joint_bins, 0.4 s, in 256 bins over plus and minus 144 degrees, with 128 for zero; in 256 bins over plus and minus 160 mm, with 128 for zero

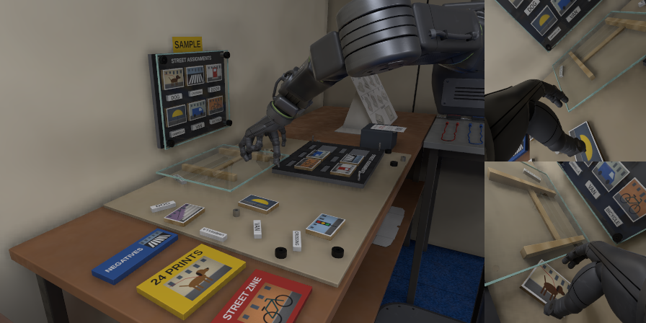R joints 96 17 -131 80 64 -24 61, 610 -42 51, 0 0 -100, 88 48 0, 64, tips 13 1 104, 20 78 105, 5 78 105, -8 33 56, -17 33 50. L joints 109 76 -129 127 44 -54 73, 461 299 120, -1 -1 -100, -100 -6 1, 63, tips 12 -2 105, 20 -77 106, 5 -77 105, -8 -34 55, -18 -33 50. Torso joints 724. Base. Camera 59 1018 394, 51 -80 -32, -85 -53 -2

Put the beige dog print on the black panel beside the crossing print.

123 129 133 126 126 126 125 167 128 133 128 128 124 128 128 121 128 128 128 128 128 128 128 127 128 128 128 128 128 128 198 128 128 128 128 128 128 128 128 128 128 128 128 128 128 128 129 128 128 128
